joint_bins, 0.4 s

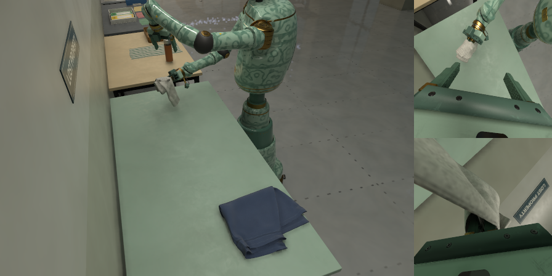R joints 35 2 -49 66 89 -7 150, 576 112 1020, 67 74 -9, -61 61 51, 7. L joints 99 37 -75 73 157 -130 -21, 510 202 1270, -13 -32 -94, -93 36 1, 100. Torso joints 450. Base. Camera 218 1580 1791, 6 -78 -63, -100 -5 -3

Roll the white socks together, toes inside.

126 126 133 126 136 125 168 13 128 128 128 128 128 128 128 232 128 128 128 128
